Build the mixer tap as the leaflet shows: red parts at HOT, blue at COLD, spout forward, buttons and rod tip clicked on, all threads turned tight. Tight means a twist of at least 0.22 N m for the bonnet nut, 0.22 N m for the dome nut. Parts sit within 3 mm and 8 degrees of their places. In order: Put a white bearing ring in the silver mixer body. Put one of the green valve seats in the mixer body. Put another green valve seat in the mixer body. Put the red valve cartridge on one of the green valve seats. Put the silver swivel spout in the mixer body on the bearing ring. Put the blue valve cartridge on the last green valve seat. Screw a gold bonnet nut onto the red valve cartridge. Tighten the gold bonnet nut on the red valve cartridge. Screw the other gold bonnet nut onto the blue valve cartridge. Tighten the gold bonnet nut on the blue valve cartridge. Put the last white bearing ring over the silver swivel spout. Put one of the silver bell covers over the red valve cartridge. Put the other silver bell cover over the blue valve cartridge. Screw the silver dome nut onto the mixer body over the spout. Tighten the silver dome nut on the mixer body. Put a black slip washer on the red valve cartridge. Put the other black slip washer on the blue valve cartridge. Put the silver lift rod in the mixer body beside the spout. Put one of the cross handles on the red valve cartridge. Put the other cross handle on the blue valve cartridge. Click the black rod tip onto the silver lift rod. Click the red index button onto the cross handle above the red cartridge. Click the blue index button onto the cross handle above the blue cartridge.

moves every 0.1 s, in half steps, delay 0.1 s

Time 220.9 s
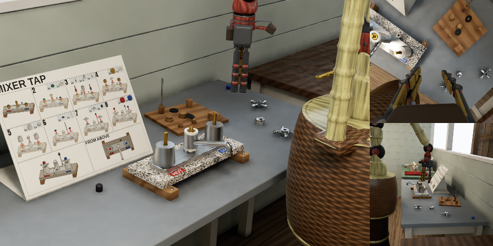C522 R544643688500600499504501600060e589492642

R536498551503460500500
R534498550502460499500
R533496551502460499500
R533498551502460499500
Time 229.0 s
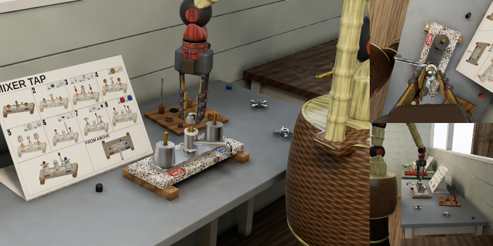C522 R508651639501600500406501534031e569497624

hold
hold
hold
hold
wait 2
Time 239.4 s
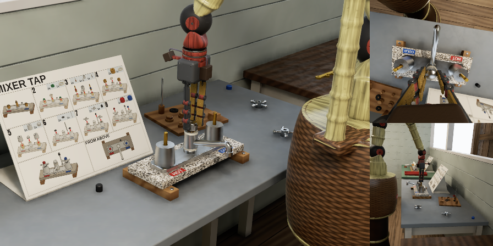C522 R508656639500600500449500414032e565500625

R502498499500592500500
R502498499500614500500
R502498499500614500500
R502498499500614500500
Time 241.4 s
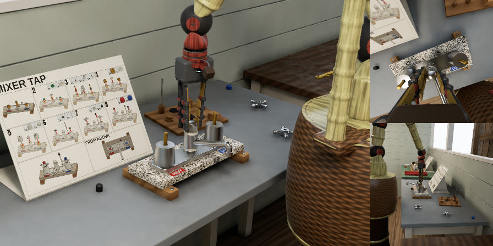C522 R508656639500600501592500540031e565500625

R502498499500614500500
R502498499500614500500
R500498497500614500500
R500498497500614500500
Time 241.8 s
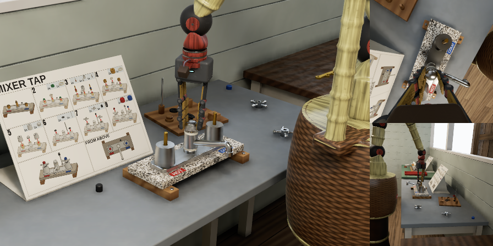C522 R508656640500600500592500460031e565500625

R500498497500614500500
R502498499500614500500
R502498499501606502500
R502498499501568502500
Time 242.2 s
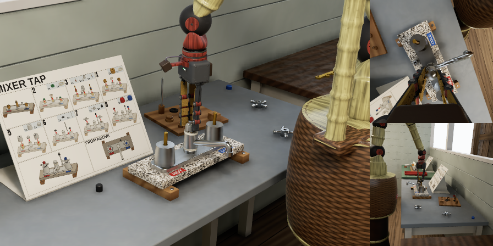C522 R508656639501600500534500406031e565500625

hold
R502498499498504501500
hold
hold
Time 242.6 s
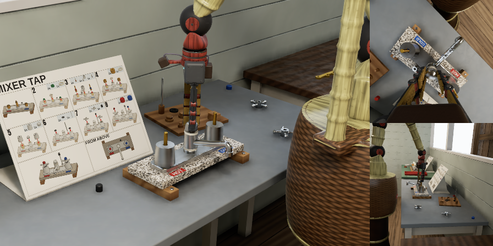C522 R508656639501600500505500400031e565500625

R502498499500500500510
hold
hold
hold
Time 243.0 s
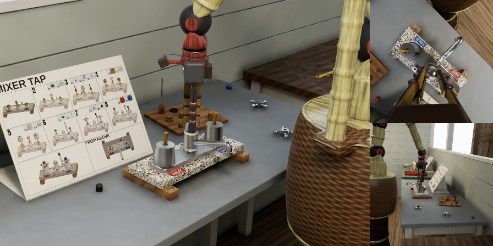C522 R508656639501600500504500400031e565500625

R502496499
hold
hold
hold
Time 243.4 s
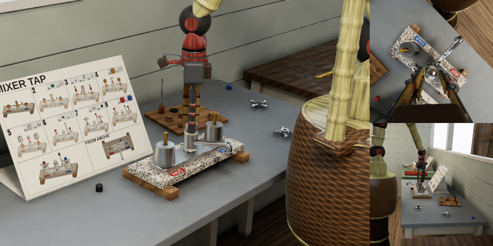C522 R508656639501600500504500400041e565500625

hold
R503498500498454501500
R503498500498408501500
R503496500500388500500
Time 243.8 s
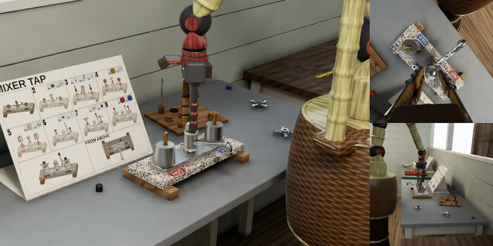C522 R508656639500600500525499403041e565500625

R503496500500386500500
R503496500498386501500
R503498500498386501500
R503496500500386500500
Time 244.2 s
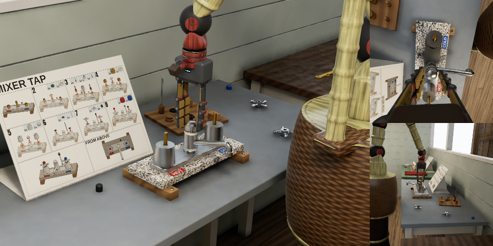C522 R508656639500600500587500451041e565500625

R504496499500386500500
R502496499500386500500
R503498500500386500500
R503498500500386500500
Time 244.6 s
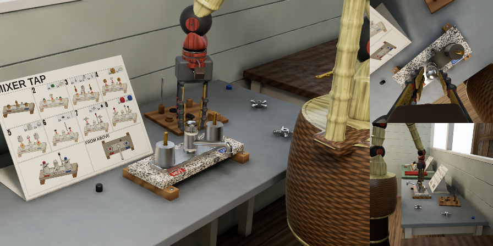C522 R508656639500600500595500531041e565500625

R503496500499386498500
R503496500499386498500
R503496500498386501500
R504498499498386501500
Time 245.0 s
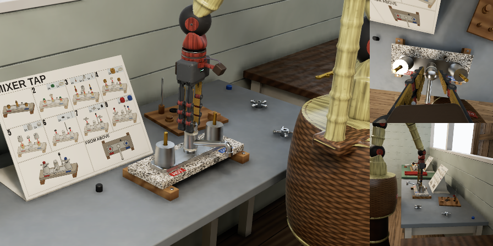C522 R508656639501600500543499590041e565500625

R503496500498386501500
R502496499500386500500
R502496499500386500500
R503498500500386500500
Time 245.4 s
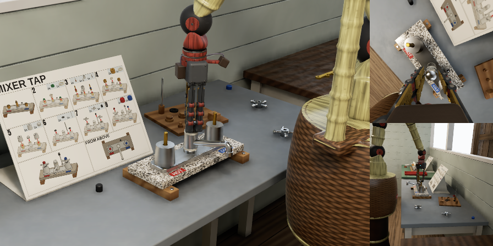C522 R508656639500600500464500593041e565500625

R503498500498386501500
R503496500498386501500
R504496499500386500500
R503496500500386500500
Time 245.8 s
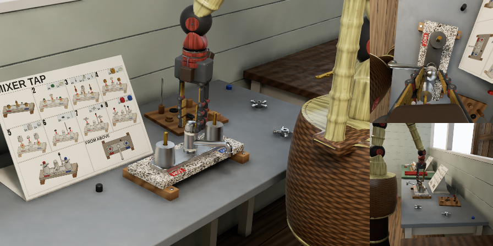C522 R508656639500600500407500537041e565500626

R502498499500386500500
R502496499498386501500
R504496499498386501500
R503496500498386501500
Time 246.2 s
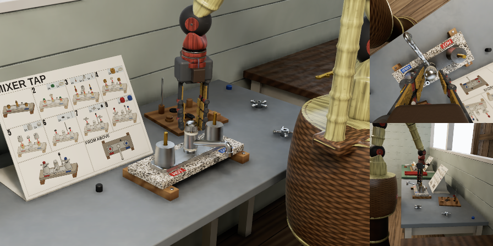C522 R508656639500600500406500467041e565500625

R503498500500394500500
R503498500500432500500
R503496500500472500500
hold
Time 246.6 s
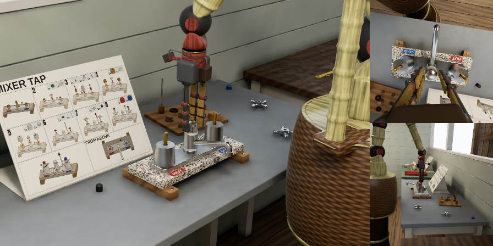C522 R508656639501600500450500414041e565501625

hold
R504498499500502500460
hold
hold
R502496499
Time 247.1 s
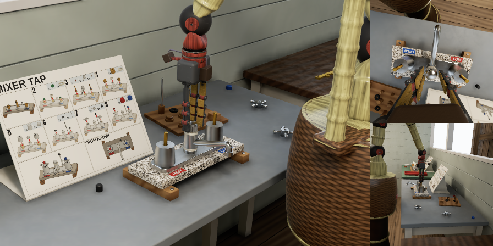C522 R508656639501600500450500413040e565501625

hold
hold
hold
hold
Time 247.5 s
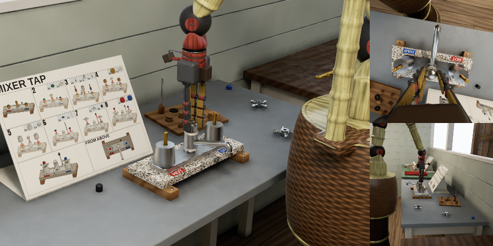C522 R508656639501600500450500413032e565501625

hold
hold
R502496499501546502500
R502496499501590502500
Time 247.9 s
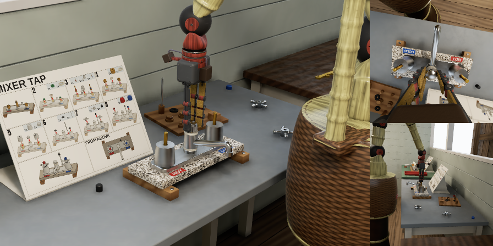C522 R508656639501600500450500413031e565501625

R502496499501612502500
R502496499500614500500
R502496499500616500500
R502496499500616500500
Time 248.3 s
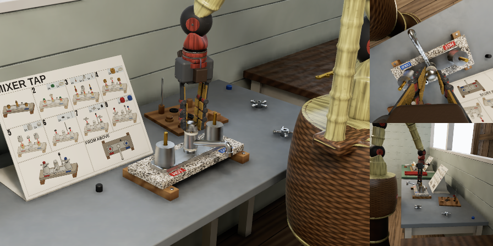C522 R508656639500600500406500466031e565500625

R502496499500616500500
R502496499500616500500
R502496499500616500500
R502496499500616500500
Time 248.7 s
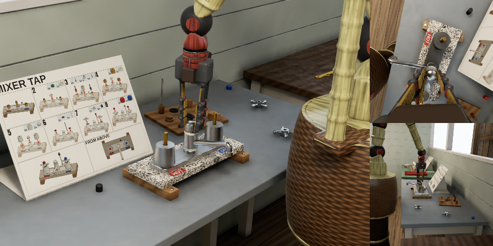C522 R508656639500600500411500546031e565500625

R502496499500616500500
R502496499500614500500
R502496499500614500500
R502496499500616500500
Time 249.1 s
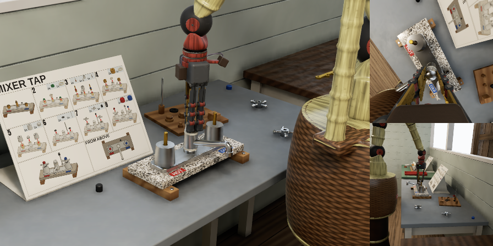C522 R508656639500600500472500596031e565501625

R502496499501616502500
R502496499501616502500
R502496499501616502500
R502496499501616502500
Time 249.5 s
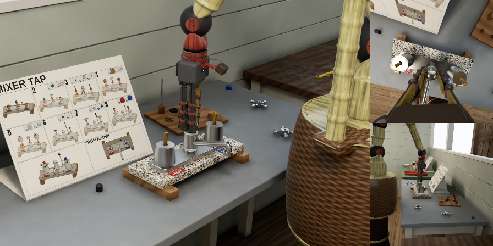C522 R508656639500600500551500586031e565501625

R502496499501614502500
R502496499500614500500
R500496500500616500500
R500496500502616499500
